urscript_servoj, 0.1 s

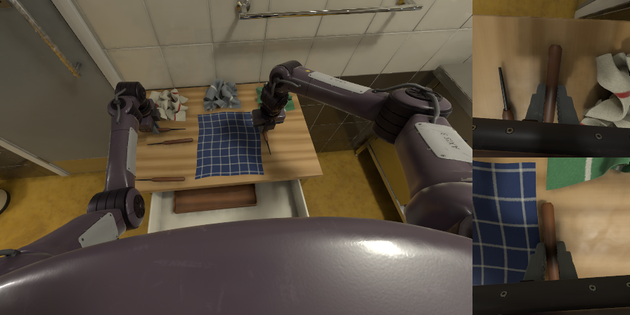R joints 68 30 -87 70 -68 -21 122, 581 -170 148, 17 0 -99, 5 -100 1, 15. L joints 32 3 5 62 -11 -88 91, 628 263 146, 9 0 -100, 99 -7 9, 14. Torso joints 770. Base. Camera 122 -7 787, 47 -5 -88, -11 -99 0
servoj([1.1955, 0.5236, -1.5105, 1.2165, -1.1806, -0.3608, 2.1223]) # right
rq_move(221) # right
servoj([0.5586, 0.0502, 0.0838, 1.0772, -0.1834, -1.5432, 1.5881]) # left
rq_move(221) # left
set_torso([0.770])
set_base([0.000, 0.000, 0.0000])

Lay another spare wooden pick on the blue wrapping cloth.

servoj([1.2204, 0.5483, -1.4926, 1.2727, -1.2264, -0.3669, 2.1404]) # right
rq_move(255) # right
servoj([0.5592, 0.0418, 0.0911, 1.1315, -0.1839, -1.6001, 1.5942]) # left
rq_move(255) # left
set_base([0.000, 0.000, -0.0001])
